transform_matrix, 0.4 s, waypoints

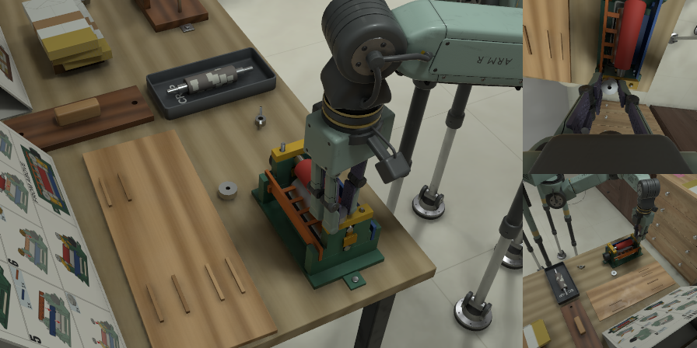R 745 56 904, 0 0 -100, -96 26 0, 25. Camera 1224 328 1514, -54 -44 -72, -65 76 2
matrix: -0.264 -0.965 -0.002 0.745 -0.965 0.264 0.004 0.056 -0.003 0.003 -1.000 0.904; gripper: 0.025

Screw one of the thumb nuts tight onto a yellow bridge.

matrix: -0.924 -0.382 0.000 0.746 -0.382 0.924 0.000 0.056 0.000 0.000 -1.000 0.903; gripper: 0.017
